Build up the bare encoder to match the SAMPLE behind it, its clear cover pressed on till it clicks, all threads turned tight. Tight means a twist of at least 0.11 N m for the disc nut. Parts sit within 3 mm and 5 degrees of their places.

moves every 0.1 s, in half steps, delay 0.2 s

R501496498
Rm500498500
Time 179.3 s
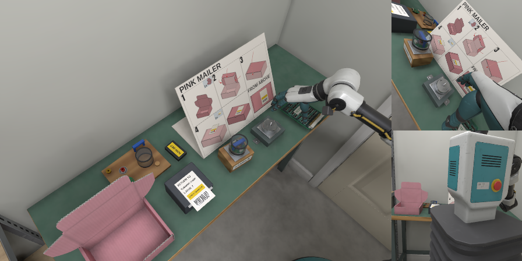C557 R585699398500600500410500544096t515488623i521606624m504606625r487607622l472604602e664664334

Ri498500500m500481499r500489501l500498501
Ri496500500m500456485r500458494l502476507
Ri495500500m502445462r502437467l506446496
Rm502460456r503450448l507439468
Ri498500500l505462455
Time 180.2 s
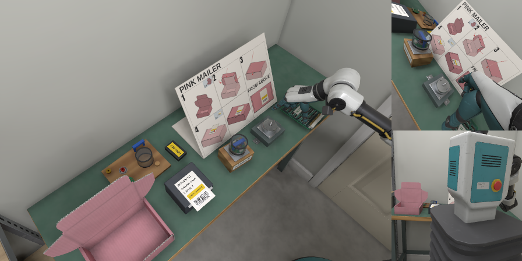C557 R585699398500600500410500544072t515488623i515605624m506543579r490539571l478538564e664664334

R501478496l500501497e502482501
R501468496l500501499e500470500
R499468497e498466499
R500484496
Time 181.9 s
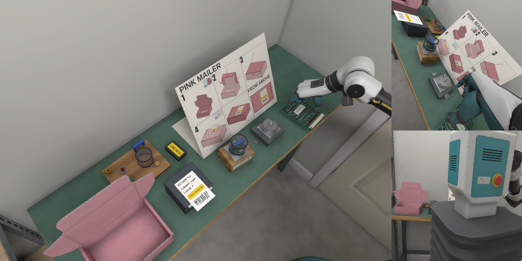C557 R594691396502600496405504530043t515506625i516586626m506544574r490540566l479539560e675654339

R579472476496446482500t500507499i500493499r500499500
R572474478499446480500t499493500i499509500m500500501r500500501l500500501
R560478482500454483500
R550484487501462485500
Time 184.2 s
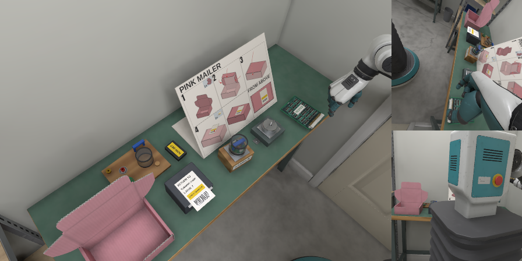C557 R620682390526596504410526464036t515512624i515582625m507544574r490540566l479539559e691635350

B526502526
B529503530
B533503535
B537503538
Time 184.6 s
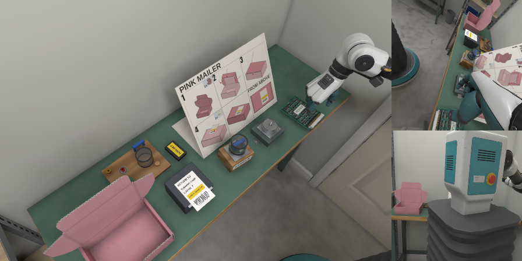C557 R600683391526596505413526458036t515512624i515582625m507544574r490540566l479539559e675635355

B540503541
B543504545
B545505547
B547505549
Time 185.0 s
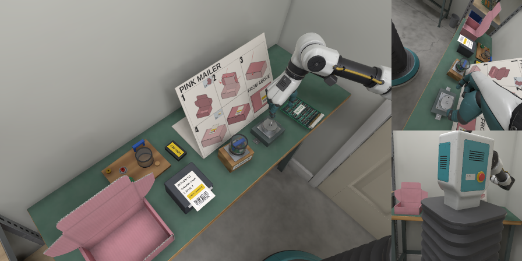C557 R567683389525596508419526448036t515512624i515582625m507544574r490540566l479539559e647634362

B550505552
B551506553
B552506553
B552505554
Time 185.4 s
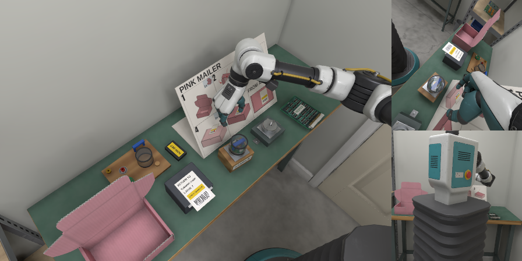C557 R525682380524596512428526436036t515512624i515582625m507544574r490540566l479539559e609634366

B552505555
B553506555
B552506554
B551505552
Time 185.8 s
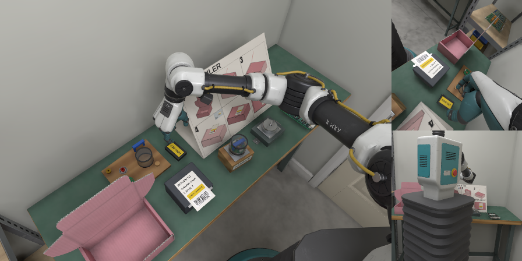C557 R481683365522596516439526425036t515512624i515582625m507544574r490540566l479539559e567634364

B549505551
B547505549
B544505546
B541504543
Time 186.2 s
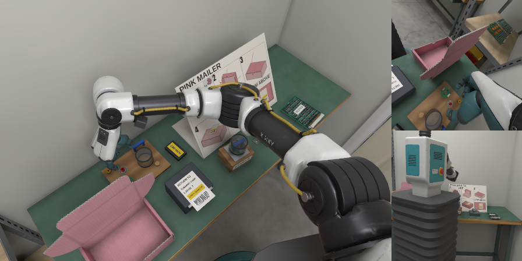C557 R441683343519596519452526416036t515512624i515582625m507544574r490540566l479539559e526634356

B538503540
B535503536
B532503532
B527502528
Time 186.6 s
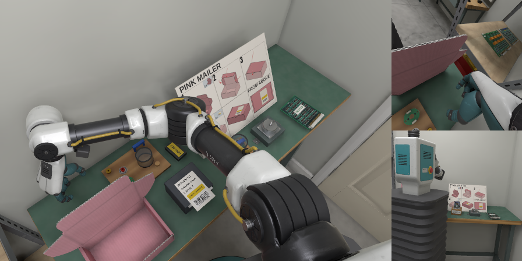C557 R416683323517596521462526412036t515512624i515582625m507544574r490540566l479539559e494634344

B523502524
B518501519
B514501514
B509501509
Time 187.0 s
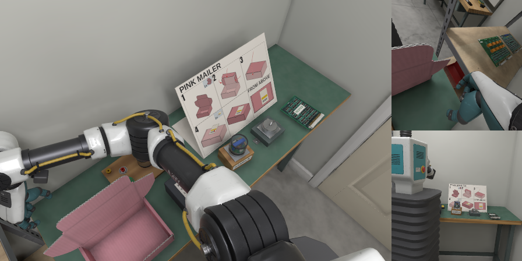C557 R396683304515596523470526408036t515512624i515582625m507544574r490540566l479539559e474634334

hold
hold
hold
hold
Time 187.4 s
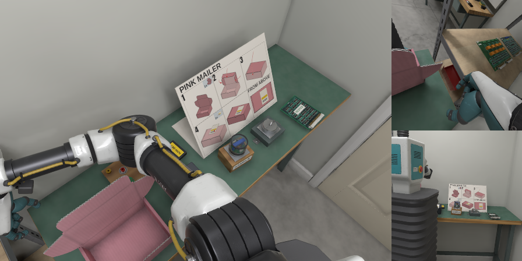C557 R392683300514596523472526408036t515512624i515582625m507544574r490540566l479539559e467634330

hold
hold
R506504500501494498500
R515512506501486498500
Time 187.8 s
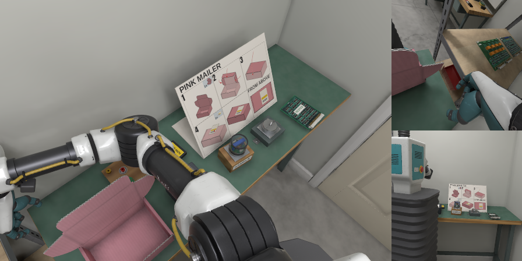C557 R392683300514596523472526408036t515512624i515582625m507544574r490540566l479539559e467634330

R529522515502476494500
R540528525503468493500
R551538536500458489500
R560546546500452487500
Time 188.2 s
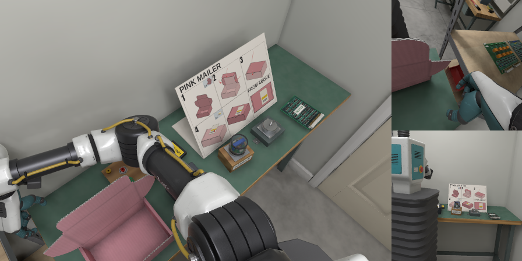C557 R395685302514596525481527406036t515512624i515582625m507544574r490540566l479539559e468635330

R566550552499446485500
R571550556499444485500
R573550555497442486500
R575550556496444488500
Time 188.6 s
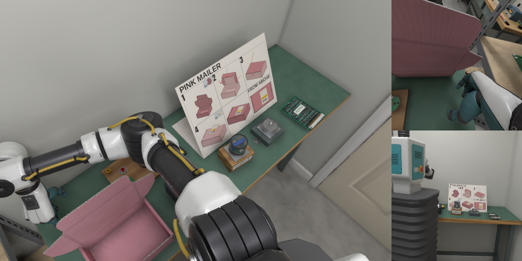C557 R408696313513595530520527406036t515512624i515582625m507544574r490540566l479539559e471635332

R575546556493446489500
R575542558489450489500
R574534560485456490500
R572524559482462491500
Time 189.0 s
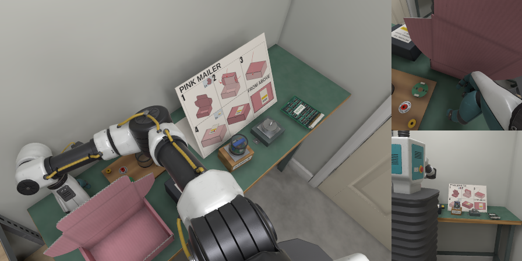C557 R421706323509595531553522418036t515512624i515582625m507544574r490540566l479539559e476634335

R563512553481470493500
R552506545483478494500
R536500530487486495500
R525496520491492497500
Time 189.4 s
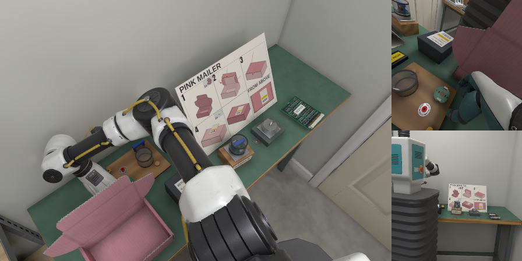C557 R436713336508598520576507435036t515512624i515582625m507544574r490540566l479539559e479625341

R514494509
hold
hold
hold
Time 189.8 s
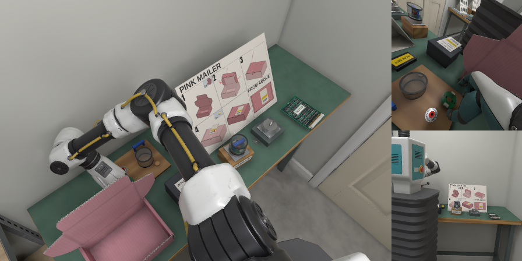C557 R440713340509599515579502439036t515512624i515582625m507544574r490540566l479539559e479620343

hold
hold
R503494497
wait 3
R503500499
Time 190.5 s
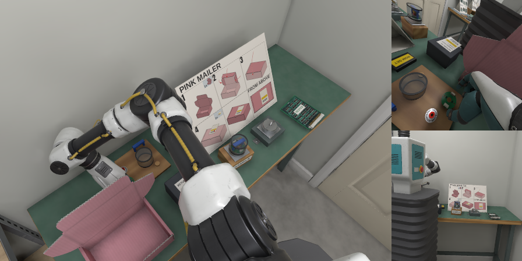C557 R440713340509598515579502439036t515512624i515582625m507544574r490540566l479539559e479619343

R503508499501500498500
R504516500
R507522498501502496500
R505520498
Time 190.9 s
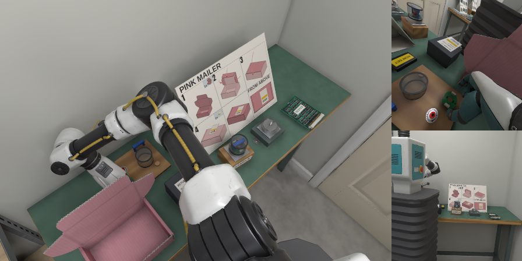C557 R440714340510598515579502439036t515512624i515582625m507544574r490540566l479539559e480622342

R503518497
R501512498
R503506499
R501500496
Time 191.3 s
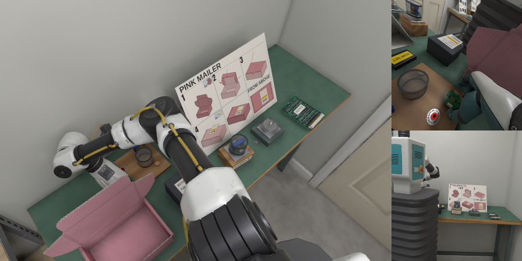C557 R441719340511598515579501438036t515512624i515582625m507544574r490540566l479539559e482631340

hold
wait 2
Rt500506500i500495500
hold
Rt500506500i500495500
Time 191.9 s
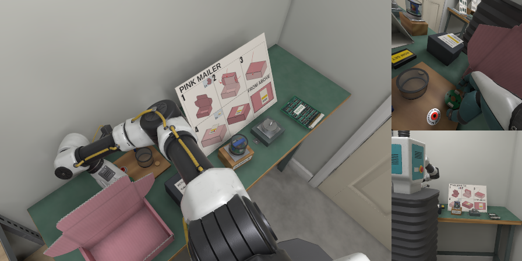C557 R441720340511598515579501438036t515512624i515582625m507544574r490540566l479539559e482633339

Rt500504500i500495500
Rt500503500
Rt500501500i500499500
Rt501506499i501495499m500500499r500500499l500500499
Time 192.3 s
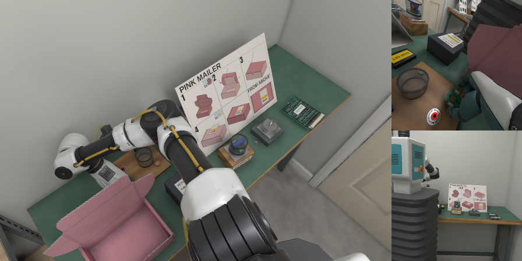C557 R441720340511598516579501438028t515517624i515577625m507544574r490540566l479539559e482633339

Rt501510499i501491499m500500497r500500497l501500497
R501494498t501510499i501490499
R501490498t501512498i501489498m500500497r500500497l501501497
R498482495502502501500i501488498m500500497r500500497l501500498
R492476486506506502500m500500497r500500497l500500498
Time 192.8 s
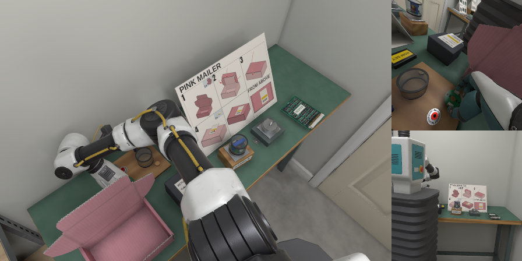C557 R441720340511598516579501438025t515519624i515575625m507544572r490540563l479539557e482633339

R479470475509512505500m500500497r500500497l500500498
R463468461512520507500
R447466448515528510500m500500497r500501497l500501498
R433468434517536511500
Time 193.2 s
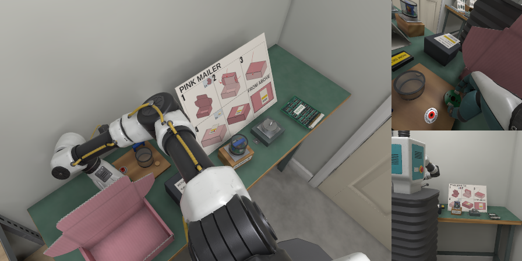C557 R439716338510598518576504435025t515519624i515575625m507544568r491540560l479539554e481628341

R425464427519542513500m500500497l500501498
R422458424518546515500m500501498r499501499
R424448429518546515500
R426438434516546514500
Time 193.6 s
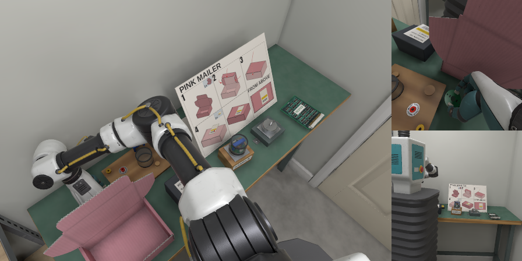C557 R426710326509596528558518420025t515519624i515575625m507544565r491541557l479541552e478631338

R431430440512548513500m500501499r500501499l500501499
R437422447510548512500
R445422454508544512500
R456428464507536509500
